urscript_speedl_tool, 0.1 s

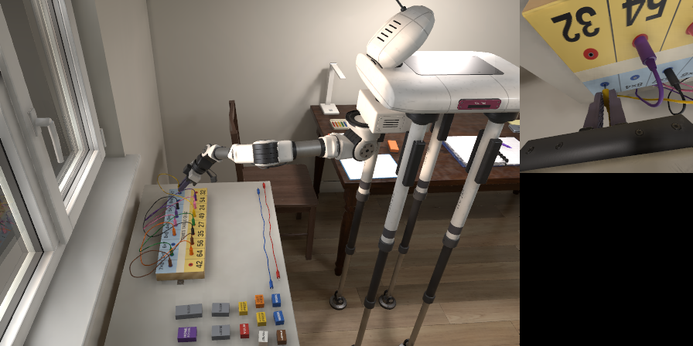R -323 1074 1449, -63 78 -4, 6 0 -100, 11. Base. Camera 1907, 1 56 83, 100 -2 0

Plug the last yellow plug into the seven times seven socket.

speedl(in_tool([0.012, 0.002, 0.017, 0.00, 0.00, 0.00]), a=5)
rq_move(254)
set_base([0.000, 0.000, 0.00])
